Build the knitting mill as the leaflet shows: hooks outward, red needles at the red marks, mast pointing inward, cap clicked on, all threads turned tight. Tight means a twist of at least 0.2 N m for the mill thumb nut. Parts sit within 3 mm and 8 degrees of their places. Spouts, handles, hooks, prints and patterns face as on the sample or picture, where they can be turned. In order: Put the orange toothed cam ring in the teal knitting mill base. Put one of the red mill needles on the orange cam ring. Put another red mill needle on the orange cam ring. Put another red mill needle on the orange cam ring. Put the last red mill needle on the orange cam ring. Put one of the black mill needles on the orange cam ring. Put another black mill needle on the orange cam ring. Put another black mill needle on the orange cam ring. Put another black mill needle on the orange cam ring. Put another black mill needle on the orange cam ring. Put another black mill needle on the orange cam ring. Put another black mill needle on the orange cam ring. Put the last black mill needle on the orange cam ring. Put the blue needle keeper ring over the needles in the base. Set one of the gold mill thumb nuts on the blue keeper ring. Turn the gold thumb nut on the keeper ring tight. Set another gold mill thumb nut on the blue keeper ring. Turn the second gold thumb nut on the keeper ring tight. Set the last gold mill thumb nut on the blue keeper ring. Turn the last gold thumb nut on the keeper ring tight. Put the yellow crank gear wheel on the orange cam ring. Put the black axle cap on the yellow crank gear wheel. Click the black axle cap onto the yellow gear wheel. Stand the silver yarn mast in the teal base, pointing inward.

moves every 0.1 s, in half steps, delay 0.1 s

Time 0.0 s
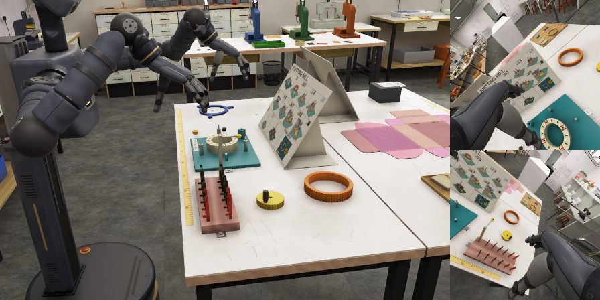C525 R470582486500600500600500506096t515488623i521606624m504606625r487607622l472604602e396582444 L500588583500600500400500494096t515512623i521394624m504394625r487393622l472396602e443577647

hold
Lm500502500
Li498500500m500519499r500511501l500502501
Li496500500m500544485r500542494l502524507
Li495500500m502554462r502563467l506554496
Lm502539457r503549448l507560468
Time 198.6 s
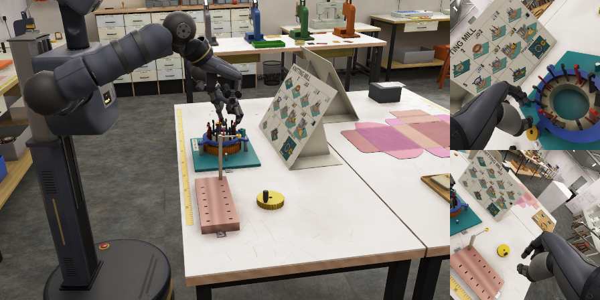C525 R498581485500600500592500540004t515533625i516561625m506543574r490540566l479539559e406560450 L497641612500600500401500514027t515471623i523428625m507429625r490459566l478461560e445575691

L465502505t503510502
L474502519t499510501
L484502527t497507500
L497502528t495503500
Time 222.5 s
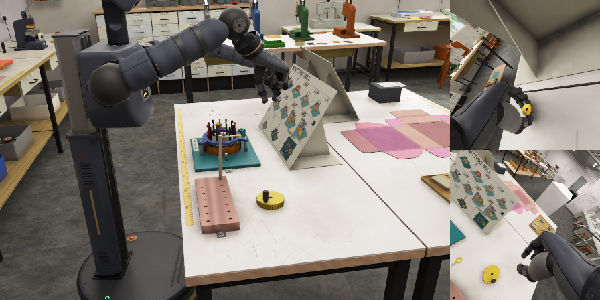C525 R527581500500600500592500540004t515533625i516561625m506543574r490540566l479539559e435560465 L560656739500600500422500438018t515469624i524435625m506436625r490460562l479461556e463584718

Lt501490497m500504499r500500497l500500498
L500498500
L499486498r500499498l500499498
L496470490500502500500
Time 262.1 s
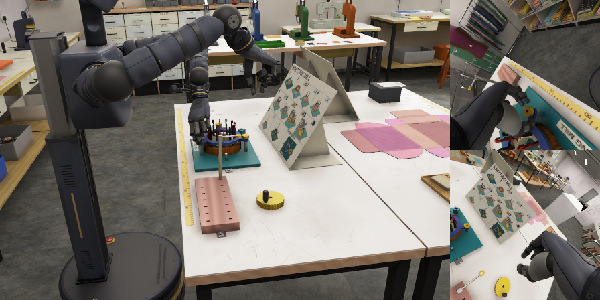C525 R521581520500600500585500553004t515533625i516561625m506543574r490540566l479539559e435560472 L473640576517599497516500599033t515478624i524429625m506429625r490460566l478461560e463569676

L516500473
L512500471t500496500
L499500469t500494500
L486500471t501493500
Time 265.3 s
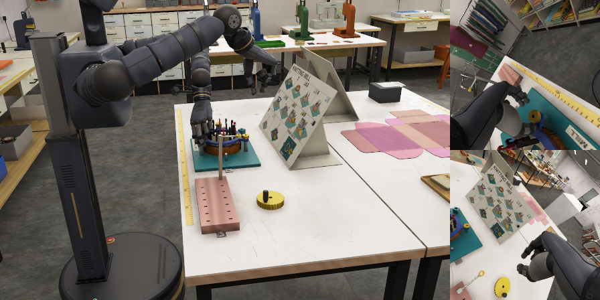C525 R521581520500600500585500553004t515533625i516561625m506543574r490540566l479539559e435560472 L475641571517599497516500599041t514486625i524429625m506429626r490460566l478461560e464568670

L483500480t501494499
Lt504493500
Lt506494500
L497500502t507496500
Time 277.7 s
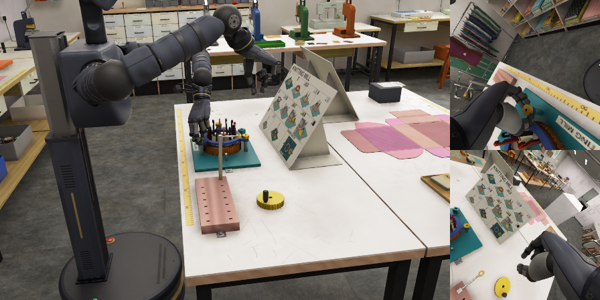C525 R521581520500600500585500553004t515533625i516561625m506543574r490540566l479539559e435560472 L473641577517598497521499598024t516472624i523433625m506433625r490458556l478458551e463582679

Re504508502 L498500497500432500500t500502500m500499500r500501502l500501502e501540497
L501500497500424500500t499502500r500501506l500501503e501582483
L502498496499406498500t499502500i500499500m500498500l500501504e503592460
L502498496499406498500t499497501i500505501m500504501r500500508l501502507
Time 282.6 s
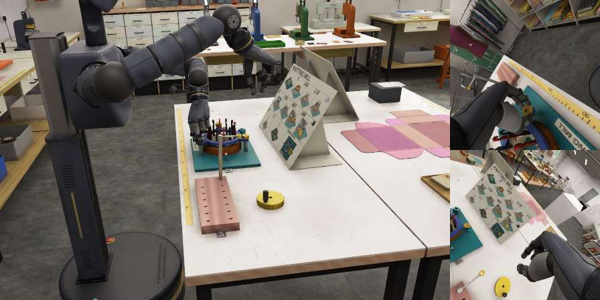C525 R521581520500600500585500553004t515533625i516561625m506543574r490540566l479539559e435561472 L472641577517598497522500598016t519469624i524437626m505438625r490460559l479460554e461600680

L500500500500538500500
Lt494476491i497517494r500499498l500499498
hold
hold
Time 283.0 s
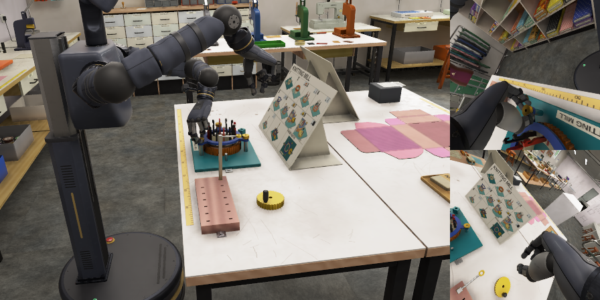C525 R521581520500600500585500553004t515533625i516561625m506543574r490540566l479539559e435561472 L473641577516598492549500587016t520468624i524437626m505438625r490459557l478459552e462601677

Lt496477492m501510496r500499500
L500500500500500500500t497489497i499508498m501505498
L500500500500498500500t500500499i501500500m499500500r500501500
L500500500500496500500t500501500i500498500m499498500r500501500
L500500500500492500500t500502500i499497500m500497500
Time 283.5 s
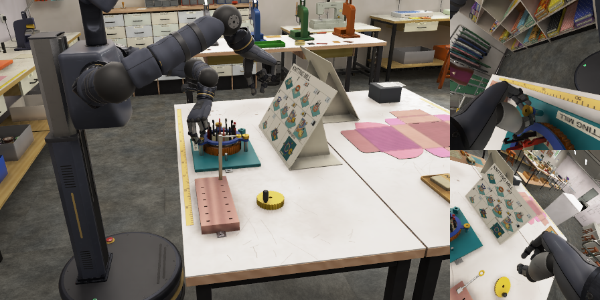C525 R521581520500600500585500553004t515533625i516561625m506543574r490540566l479539559e435561472 L473641577516598492548500588019t520471624i525436626m505438625r490459556l478459551e462601677

L500500500500466500500t499503500i499496500m500496500
L499500498500436500500t498505500i500494499m501495500r500501502l500501502
L496500498500418500500t497504500i500497499r500501506l501502505e492520510
L498498497499410498500t497502500r500501505l500501504e492542491
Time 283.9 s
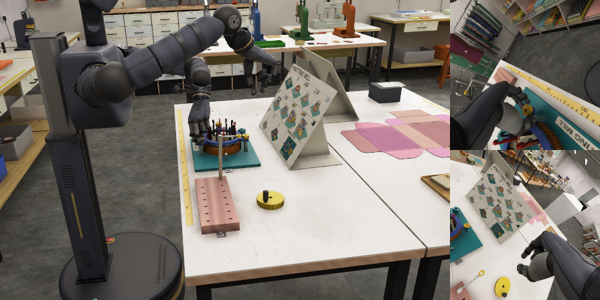C525 R521581520500600500585500553004t515533625i516561625m506543574r490540566l479539559e435561472 L473641577517598498517499599028t519475624i524430626m505432625r490460558l478459552e461600680

L500500496499402498500m501499500l501502503
L501500494500398500500t498500500i500501500r500500502l501501504
L501498497500410500500t499492500i500508500m501505500r500500505l501500504
L501498497499434498500t499490500i500511500m500505500
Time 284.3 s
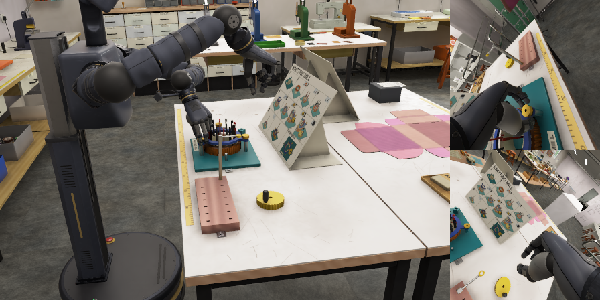C525 R521581520500600500585500553004t515533625i516561625m506543574r490540566l479539559e435561472 L473641577515599509448500585029t516476624i524431625m506431625r490460563l479461557e461607674

L500500500502464499500t500496500i500505500m500505500
L500502500502490499500t500502500m500505500
L501502502500516500500t501495499i499504499m500502499
L499500503500538500500t501483495i499509497m500505497r500499498l500500498
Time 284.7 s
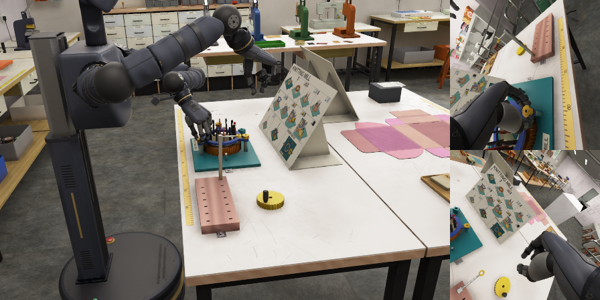C525 R521581520500600500585500553004t515533625i516561625m506543574r490540566l479539559e435561472 L473641576513598512431501573020t515473625i524437626m506437626r490460566l479461559e462609667

L498500504501554502500t502477493i498511497m499507497r500500497
L499500503500564500500t501477492i498512496m499508497r500500497l500500497
L499500503500570500500t499476491i498514495m500510496r500500497
L499500503500574500500t497474490i498517494r500500497l501499498
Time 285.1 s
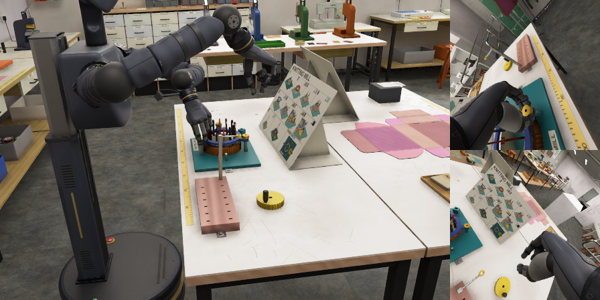C525 R521581520500600500585500553004t515533625i516561625m506543574r490540566l479539559e435561472 L472641577517598506466500594016t520469624i524437626m505438625r490460563l479461557e461607675

L501500502500576500500t495475490r500500497l501499498
L499500503498576501500m500510495r500500497l500499498
L497500502500574500500m500508496r500500497l500500498
L497500502500570500500
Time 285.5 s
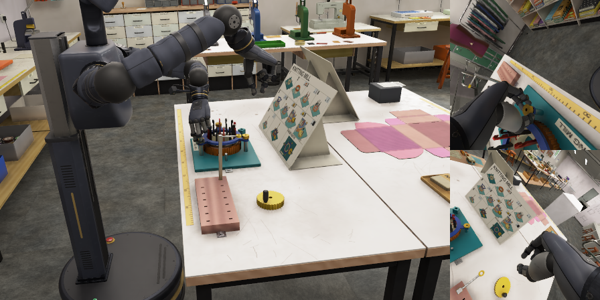C525 R521581520500600500585500553004t515533625i516561625m506543574r490540566l479539559e435561472 L473641577517598496521500598014t520468624i525437626m505439624r491460560l479459554e460603680

L496498500500554500500t493477491r499499498l500499498
L496498500500528500500
Lt490477491i496518493
Lt490476491m501509496r500499499l500499499
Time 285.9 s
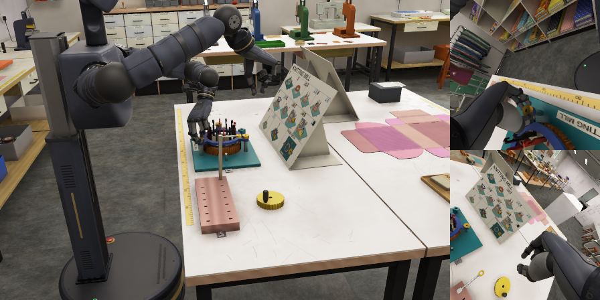C525 R521581520500600500585500553004t515533625i516561625m506543574r490540566l479539559e435561472 L473641577515598491549500587015t521468624i525438626m505438624r490459557l478459552e461604677

hold
hold
L500500500500500500500t495482494i498512496m500507497r500499499
L501500502500498500500t497493498i499504499m500502499r500499500
Lt500501500i500499500m500499500r500501500
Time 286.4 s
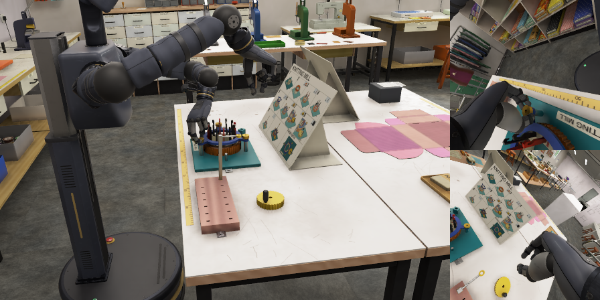C525 R521581520500600500585500553004t515533625i516561625m506543574r490540566l479539559e435561472 L472641577515598491549500587015t520469624i524438626m506438625r490458556l478458551e461604677

L500500500500492500500t500502500i500498500m500498500r500501501
L500500500502464499500t499503500i500497500m500497500
L499500498502436499500t499504500i500496500m500496500
L499500498500420500500t497505500i500495500m500495500r500501504l500501501e494506513
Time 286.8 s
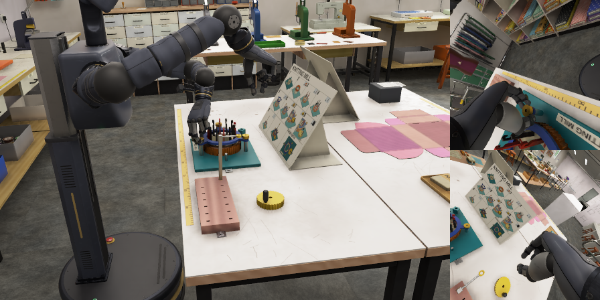C525 R521581520500600500585500553004t515533625i516561625m506543574r490540566l479539559e435561472 L473641577517598495531499595022t520472624i524435626m506434625r490459557l478458551e461603678

L498500497498412501500t497503500m500497500l501503504
L498500497498406501500t497502500r500499505l501502506
L500500496500400500500t498501500r500500505l500501503
L501498494499408498500t498495500i500507499m500507500r500500505l500501505
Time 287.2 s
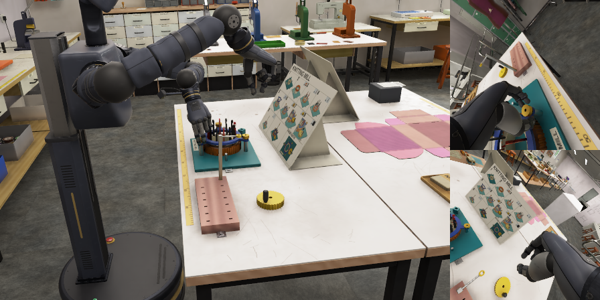C525 R521581520500600500585500553004t515533625i516561625m506543574r490540566l479539559e435561472 L472642577516599506466500594030t517475624i524430626m506431625r490459562l479460556e461605678

L500498496501432497500m500510500
L500500500502462499500i500506500m500504500
L501502502500488500500i500504500m500499500
L499502503500512500500t500497499i499501500m500503499
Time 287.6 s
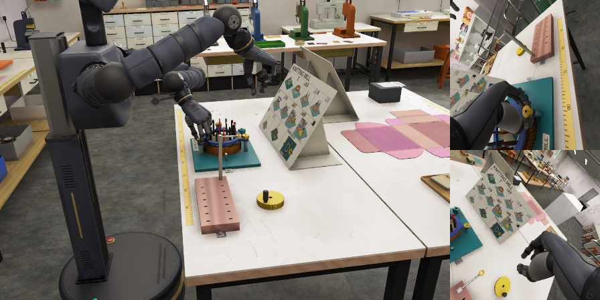C525 R521581519500600500585500553004t515533625i516561625m506543574r490540566l479539559e435561472 L472641576513598512430500571020t515472625i524437626m506436626r490460566l479461560e462608668

L498500504503536501500t501487496i499505498m500508497r500500498l500499498
L499500503501554502500t502481494i498508497m500511496r500500497l501500497
L499500503500564500500t501479493i498511496m499513495l501500497
L498500504500570500500t499482494i499509497m499510496r500500497l501499497
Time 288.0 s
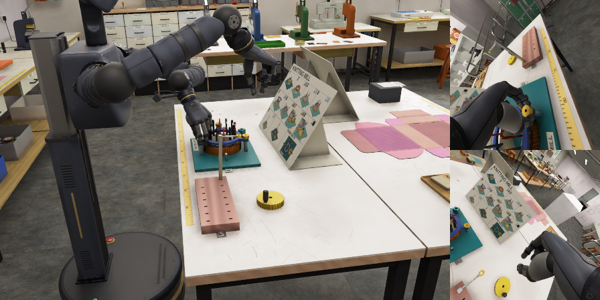C525 R521581520500600500585500553004t515533625i516561625m506543574r490540566l479539559e435561472 L472641577515598509454499589017t518469624i524438625m506437625r490460564l479461558e461607673

L499500503500572500500t497480493i499510496m500511495r500500497l501500497
L499500503498574501500t496479492i498512496m500512495r500500497l500500498
L502500503498576501500t494478492i498513496r500500497l500500498
L502500503498574501500t492479492i498511496m500513494l500500498
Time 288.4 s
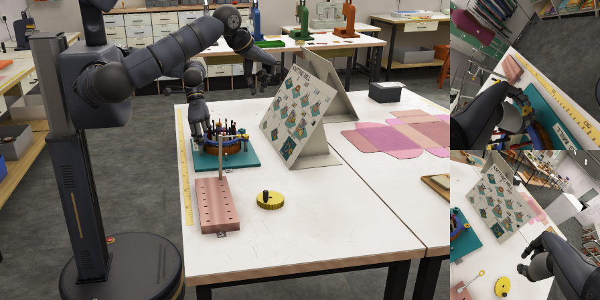C525 R521581520500600500585500553004t515533625i516561625m506543574r490540566l479539559e435561472 L472641577518598500506499600013t523467623i524439624m505438625r491460560l479461554e460603679

L504500502500570500500t489480492r500499497l500499498
L503500501500556500500t486482493
L507498500500528500500t494481492i498509497m500512494l500499499
L509498499500508500500r499499499l500499499
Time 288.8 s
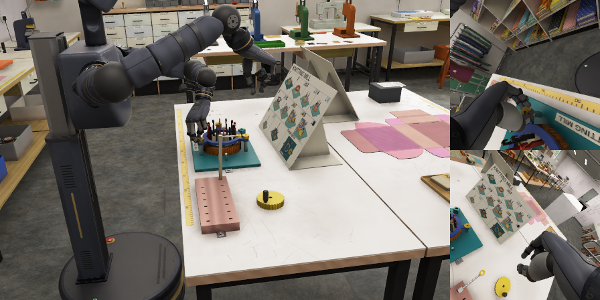C525 R520581520500600500585500553004t515533625i516561625m506543574r490540566l479539559e435561472 L471641577515598492548500588008t525463622i523442623m505438625r491459557l479460552e461603677

Lt494482493i499509498m500514494
hold
Li498509497r500499499
Lt492485494i498509497m500515494
Lt495488495i498508497m500514494r500499500
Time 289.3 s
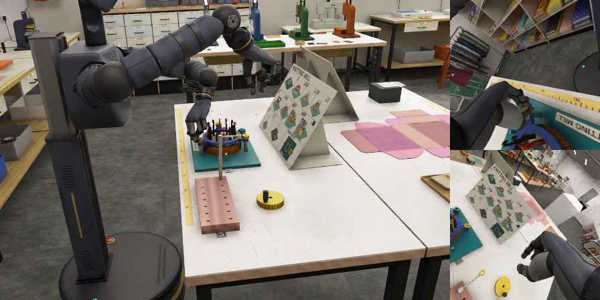C525 R520581520500600500585500553004t515533625i516561625m506543574r490540566l479539559e435561472 L471641577515599491550500587000t527457620i523443624m505439626r490458556l478459551e461603677

Lt493500500i499500499m501505497r500500503l501501503
Lt491514503i500491501m501495499r500501504
Lt490520504i501488501m501491500r500502505l500501505
Lt489521504i500488501m501492500r500501503l500501503
Lt487515502i500494501
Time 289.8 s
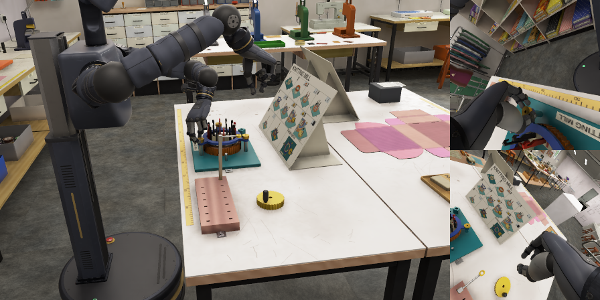C525 R521581520500600500585500553004t515533625i516561625m506543574r490540566l479539559e435561472 L472641577516598491550500587023t521471624i524433625m506432625r490459561l479460556e461603677

Lt495504500i500499500m500499500r500500502l500500502
Lt497499500l500500502
Lt500497500r500500502
Lt501498500r500500502l500500502
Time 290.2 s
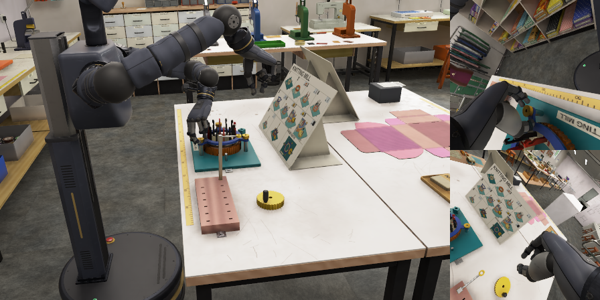C525 R521581520500600500585500553004t515533625i516561625m506543574r490540566l479539559e435561472 L473641577515598492549500587033t514478625i524430625m506430625r490459564l478461558e461603676

L500494500
L498476501t501499500r500500502l501500501
L498450501r500501501
L500422500
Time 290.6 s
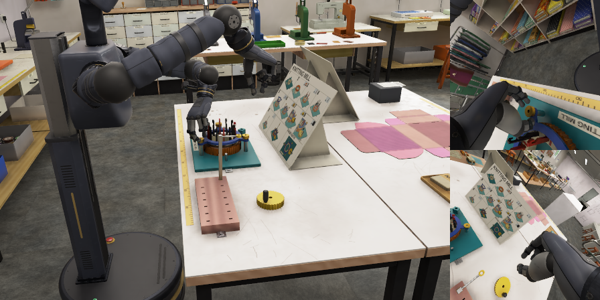C525 R521581520500600500585500553004t515533625i516561625m506543574r490540566l479539559e435561472 L473638577515598492549500587031t515476625i524430625m506430625r490459566l479461560e462602676

L499416498
L500436500
L500462500
L500482500
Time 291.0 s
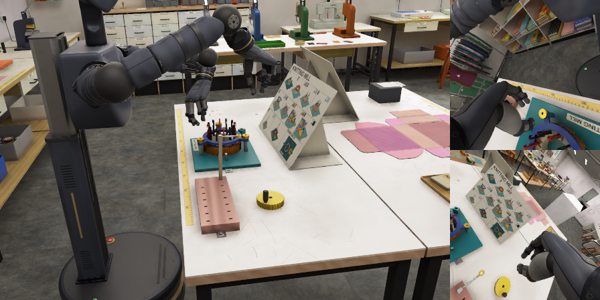C525 R521581520500600500585500553004t515533625i516561625m506543574r490540566l479539559e435561472 L473622577515598492549500587031t515476625i524430625m506430625r490460566l479461560e464594675

hold
hold
hold
B502500493
B505500481
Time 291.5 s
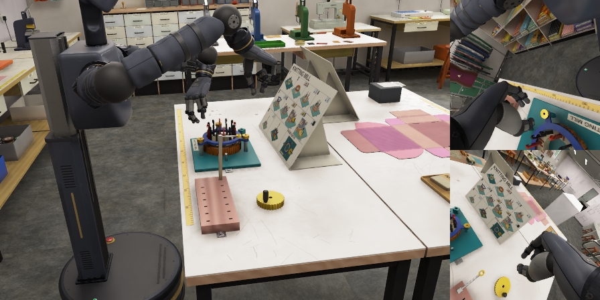C525 R521581520500600500585500553004t515533625i516561625m506543574r490540566l479539559e435561472 L473621577515598492549500587031t515476625i524430625m506430625r490460566l479461560e464593675

B508500466
R501502494 L501502497 B511499453
Le501490502 B514499442
R498500497 B517499434
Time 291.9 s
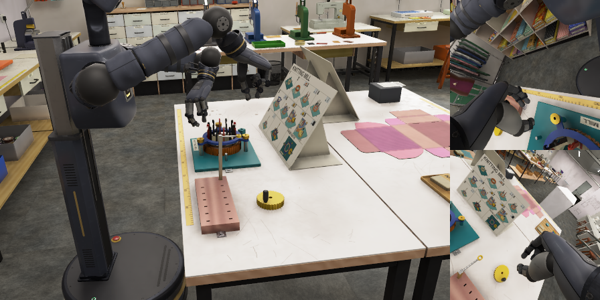C525 R515581504500600500590500543004t515533625i516561625m506543574r490540566l479539559e427561467 L474621567514598490559500581031t515476625i524430625m506430625r490460566l479461560e474593667

B518499428
R500500500 L500498500 B519499425
R499500498 L499498498 B518499425
B518499428
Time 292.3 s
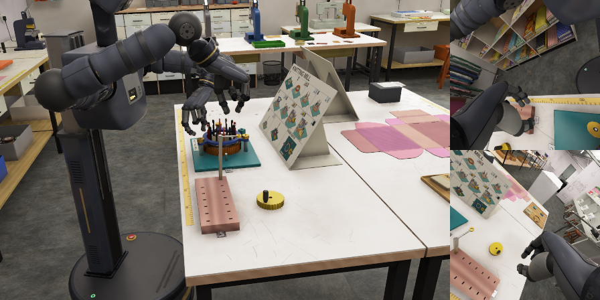C525 R500581476500600500597500523004t515533625i516561625m506543574r490540566l479539559e407561459 L473621546512598487574500567031t515476625i524430625m506430625r490460566l479461560e494592645

B516499434
B514499444
B511499455
R500498504 B508499469
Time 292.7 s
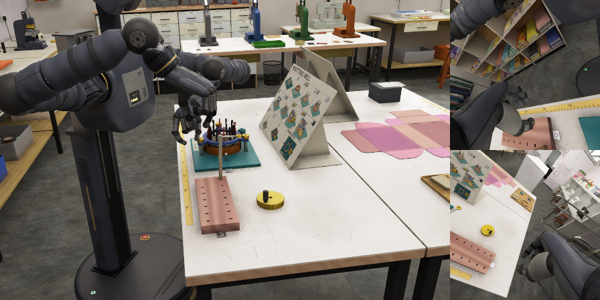C525 R482581455500600500600500504004t515533625i516561625m506543574r490540566l479539559e386561456 L468621529509598485586500552031t515476625i524430625m506430625r490460566l479461560e508592621

B504500484
R503498505 L502500503
hold
hold
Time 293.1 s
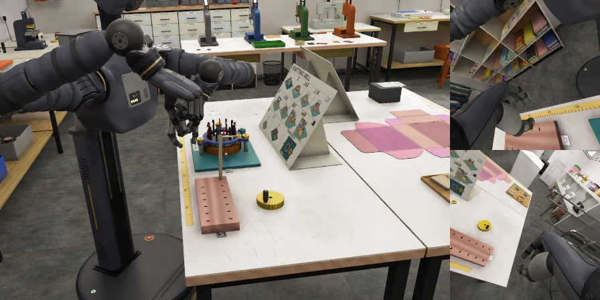C525 R478581451500600500600500500004t515533625i516561625m506543574r490540566l479539559e380561455 L467621525509598485588500548031t515476625i524430625m506430625r490460566l479461560e512592613

hold
hold
hold
hold
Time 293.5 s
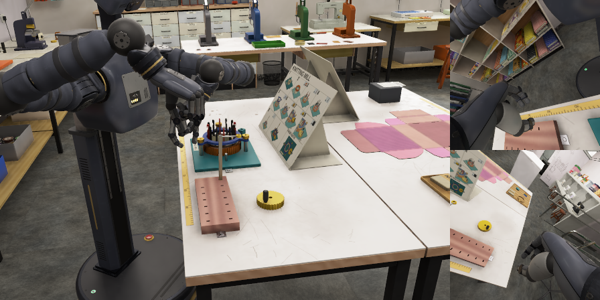C525 R478581451500600500600500500004t515533625i516561625m506543574r490540566l479539559e380561455 L467621525509598485588500548031t515476625i524430625m506430625r490460566l479461560e511592613

L506490494500494500500t500499500
L514482484501484502500t500494499i500502500m500503499r500500499
L528486463504466502500t500499500i500501500m500502500r500499500
L543498441504448502500t500494499i499503500m500503500r500500499l500500499
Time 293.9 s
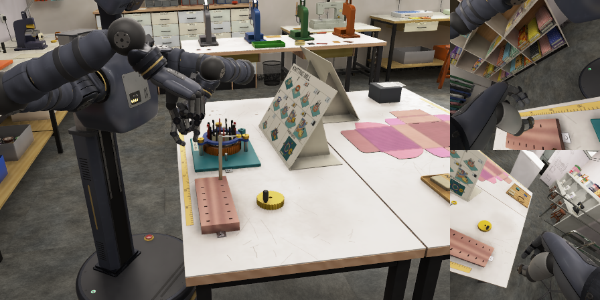C525 R478581451500600500600500500004t515533625i516561625m506543574r490540566l479539559e380561455 L469619523509599486583500556026t515473624i524431625m506432625r490460566l479461560e511591613

L554510432504438502500t500502500i500500501m500500501r500500501l500501500
L557516430503434505500i500499500m500499500
L561520432502432506500i500499500
L567522438502432506500e489484471
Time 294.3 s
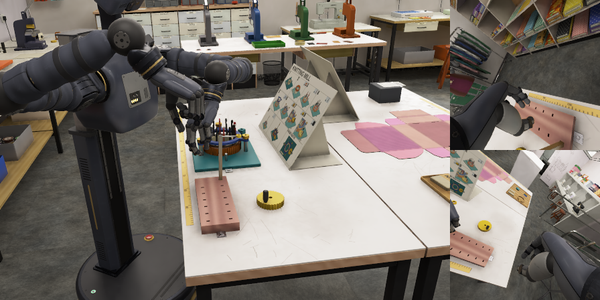C525 R478581451500600500600500500004t515533625i516561625m506543574r490540566l479539559e380561455 L481621508510599495549500587027t515474624i524432625m506432625r490460566l479461560e510587607

L573522446500432504500
L576522456500432504500
L581522467499432506500
L588522474499430506500
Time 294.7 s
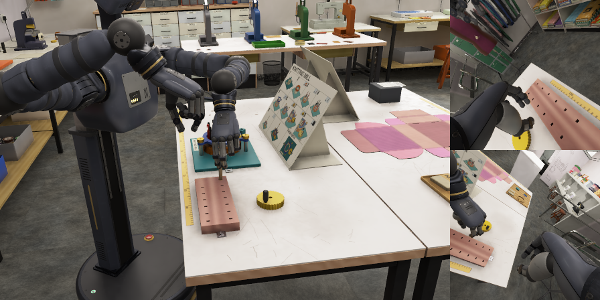C525 R478581451500600500600500500004t515533625i516561625m506543574r490540566l479539559e380561455 L497626497506600500501500600028t515475624i523432625m506431625r490460567l479461560e507585601

L591524480499430506500
L592526484498432504500
L584534487498438504500e483502470
L575542490497446502500
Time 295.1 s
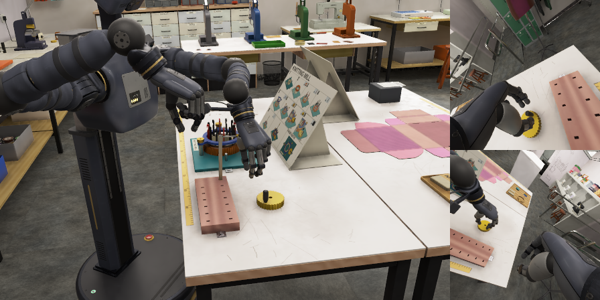C525 R478581451500600500600500500004t515533625i516561625m506543574r490540566l479539559e380561455 L516631493501600501452499588028t515475624i523432625m506431625r490460567l479461560e504586596

L548542493498466501500
L518538498498486501500
L503524501499496498500
L501508502
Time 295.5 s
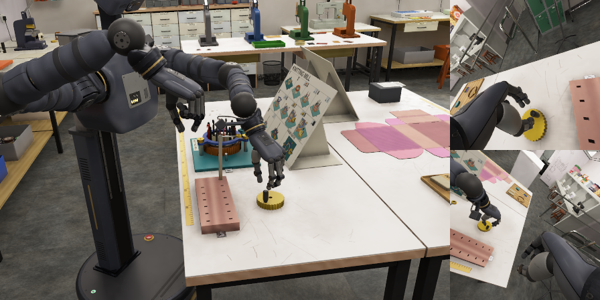C525 R478581451500600500600500500004t515533625i516561625m506543574r490540566l479539559e380561455 L524640492499600500435499576028t515475624i523432625m506431625r490460567l479461560e501589591

hold
hold
L501508502500498500500
L501516502
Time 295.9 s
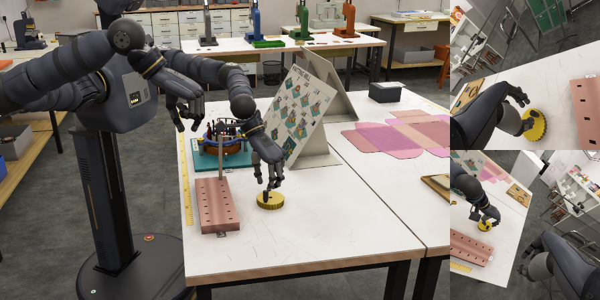C525 R478581451500600500600500500004t515533625i516561625m506543574r490540566l479539559e380561455 L524640492500600500434500575028t515475624i523432625m506431625r490460567l479461560e501589591

L501528502
L500534500500498500500
L500528500
L500518500
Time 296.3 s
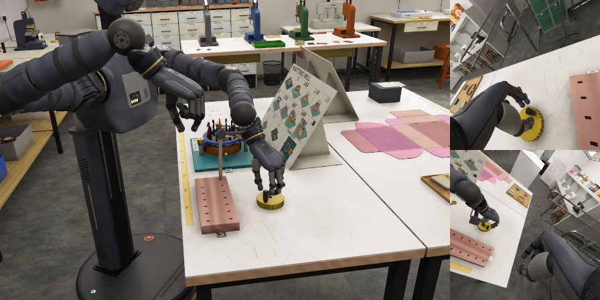C525 R478581451500600500600500500004t515533625i516561625m506543574r490540566l479539559e380561455 L525646492500600500433500574028t515475624i523432625m506431625r490460567l479461560e501592591

L500510500
hold
hold
Lt500496500i500504500m500504500
Li500505500m500505500
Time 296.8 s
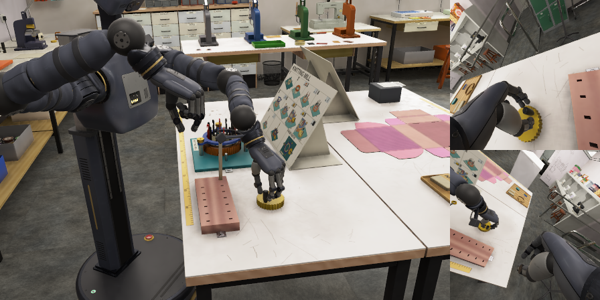C525 R478581451500600500600500500004t515533625i516561625m506543574r490540566l479539559e380561455 L524648492500600500433500574028t515475624i523432625m506431625r490460567l479461560e501594591

Lt500496500i500505500m500505500
Lt500496500i500505500m500505500
Li500505500m500505500
Lt500497500i500506500m500505500
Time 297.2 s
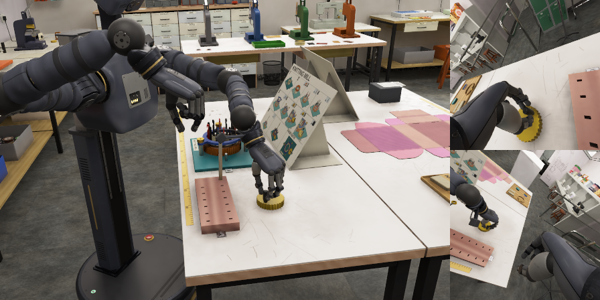C525 R478581451500600500600500500004t515533625i516561625m506543574r490540566l479539559e380561455 L524648492500600500433500574017t515470624i523438626m506437625r490460567l479461560e501594591

Lt500496500i500506500m500505500
Li500506500m500505500
Lt500501500i500501499m500505500
Lt500495498i499503498m500502498r500500499
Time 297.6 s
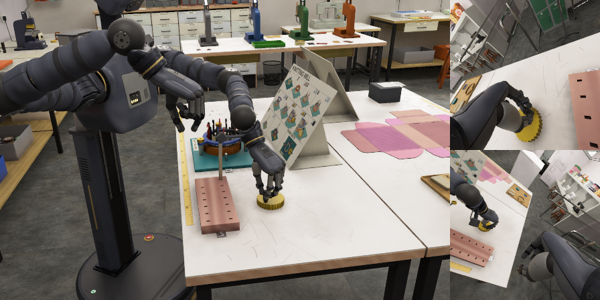C525 R478581451500600500600500500004t515533625i516561625m506543574r490540566l479539559e380561455 L525648492500600500433500574010t515468625i524443626m506443626r490460567l479461560e501594591

Lt501488497i499505498m500503498r500500497l500499498
Lt501487497l501500497
Lt501489497m499503498r500500497l501499497
Lm499504498r500500497l501499497
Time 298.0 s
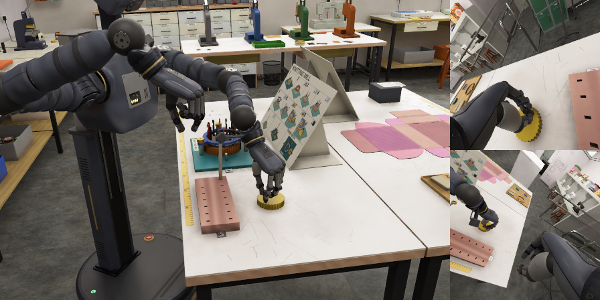C525 R478581451500600500600500500004t515533625i516561625m506543574r490540566l479539559e380561455 L525648492500600500433500574008t515467624i524444626m507443625r490460564l479461558e501594591

Li499506498r500500497
Lm500505498r500500497l500500498
Lr500500497l500500498
L501496502t502490497i498506498l500500498
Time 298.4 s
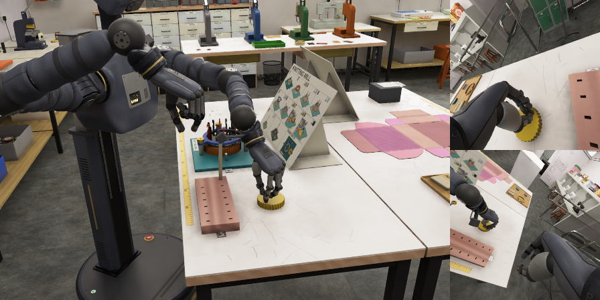C525 R478581451500600500600500500004t515533625i516561625m506543574r490540566l479539559e380561455 L525648492500600500433500574007t515466624i524444626m506443625r490460561l479460555e501594591

L501484502t502489497r500499497l500499498
L506468506500498500500l500499498
L532460527500490500500m500506497
L552460555500480500500t502488496i498507497r499499499l500499499e529474541
